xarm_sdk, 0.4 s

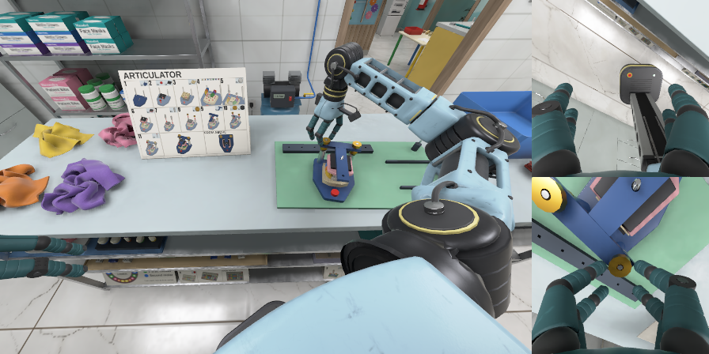R 433 -471 129, 0 0 -100, -6 100 0, 33, tips 18 -24 131, 19 24 131, -19 24 131, -19 -24 131. L 350 216 214, 0 0 -100, 0 -100 0, 112, tips 19 66 131, 19 -66 131, -19 -66 131, -19 66 131. Base. Head -33 50. Camera 117 -43 513, 54 -35 -76, -55 -84 0
right.set_servo_cartesian([433.5, -470.7, 129.2, -180.0, 0.2, -176.5])
right.set_gripper_position(247)
right.move_thumb(18.5, -24.2, 131.1)
right.move_index(18.6, 24.5, 131.4)
right.move_middle(-18.6, 24.2, 131.0)
right.move_ring(-18.6, -23.7, 131.0)
left.set_servo_cartesian([349.7, 215.9, 213.8, 180.0, 0.1, 0.1])
left.set_gripper_position(850)
left.move_thumb(18.6, 66.1, 131.0)
left.move_index(18.6, -66.1, 131.0)
left.move_middle(-18.6, -66.1, 131.0)
left.move_ring(-18.6, 66.1, 131.0)
base.move(0.0, 0.0, 0.0)
head.move(-33.2, 49.7)

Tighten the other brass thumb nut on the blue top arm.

right.set_servo_cartesian([423.3, -455.4, 129.0, -180.1, 0.1, -117.5])
right.set_gripper_position(248)
right.move_thumb(18.8, -24.7, 131.1)
right.move_index(18.6, 25.0, 131.3)
right.move_middle(-18.6, 24.3, 131.0)
right.move_ring(-18.6, -23.6, 131.1)
left.set_servo_cartesian([349.8, 216.0, 213.7, 179.9, 0.2, 0.1])
